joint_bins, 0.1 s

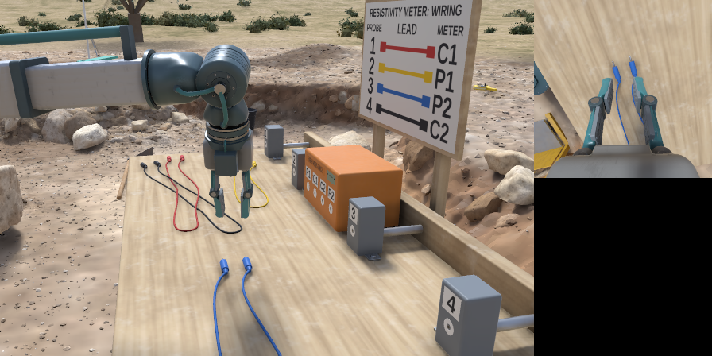R joints 19 94 150 150 17 -94 -91, 785 -185 119, 8 27 -96, 96 -29 0, 28. Torso joints 595. Base. Camera 654 -941 411, 23 92 -30, 97 -24 0

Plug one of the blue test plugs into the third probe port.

129 124 132 132 130 127 114 75 128 128 128 128
